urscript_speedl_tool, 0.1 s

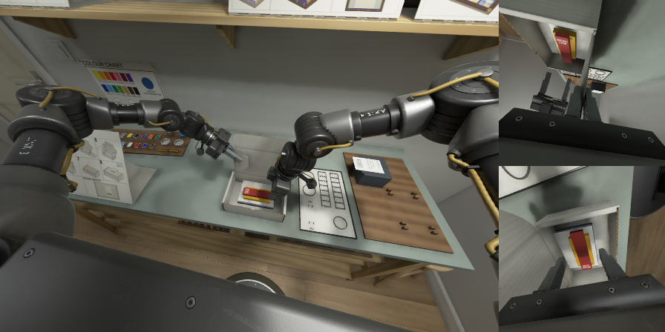R 85 522 326, -20 97 14, -20 10 -97, 62. L -37 475 435, 79 57 -22, 26 1 96, 7. Base. Head 13 50. Camera 646, 0 77 64, 100 0 0

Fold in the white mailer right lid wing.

speedl(in_tool([0.180, -0.021, -0.140, -0.02, -0.77, 0.03]), a=5) # right
rq_move(111) # right
speedl(in_tool([0.000, 0.000, 0.000, 0.00, 0.00, 0.00]), a=5) # left
rq_move(255) # left
set_base([0.000, 0.000, 0.00])
set_head([0.00, 0.00])
